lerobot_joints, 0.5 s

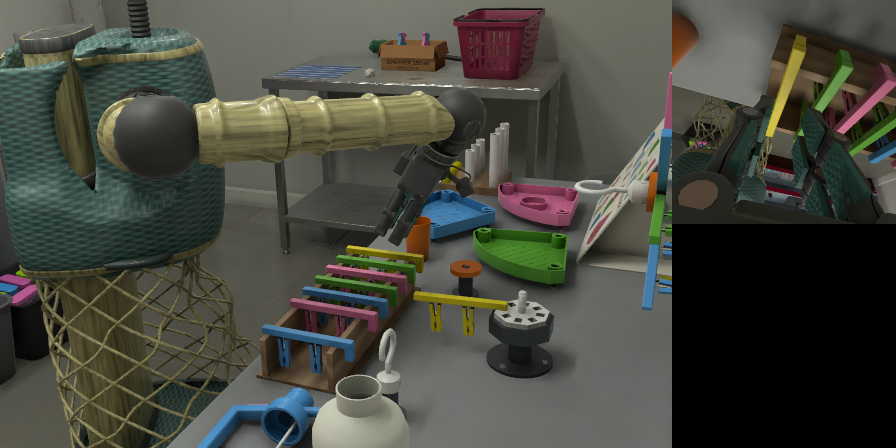R joints 133 71 46 107 125 102 55, 559 -455 126, -44 19 -88, -41 -91 1, 30. Torso joints 534. Camera 467 -1692 615, -1 93 -36, 100 -1 -5
{"j1.pos": 133.3, "j2.pos": 71.2, "j3.pos": 46.1, "j4.pos": 106.7, "j5.pos": 124.8, "j6.pos": 101.6, "j7.pos": 55.5, "grip.pos": 26, "t1.pos": 534.4}

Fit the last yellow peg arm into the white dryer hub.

{"j1.pos": 132.7, "j2.pos": 70.6, "j3.pos": 45.8, "j4.pos": 106.7, "j5.pos": 126.4, "j6.pos": 101.5, "j7.pos": 56.2, "grip.pos": 26, "t1.pos": 534.4}
